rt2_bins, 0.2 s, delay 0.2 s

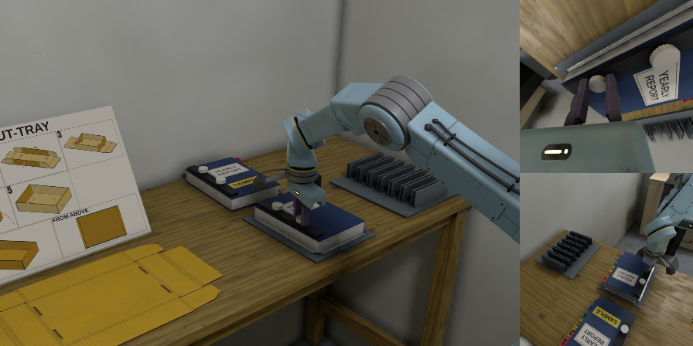R 707 -6 867, 0 0 -100, 96 -29 -1, 23. Base. Camera -174 901 1531, 68 -61 -41, -66 -75 3

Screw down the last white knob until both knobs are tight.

0 128 128 128 129 129 119 255 128 128 128
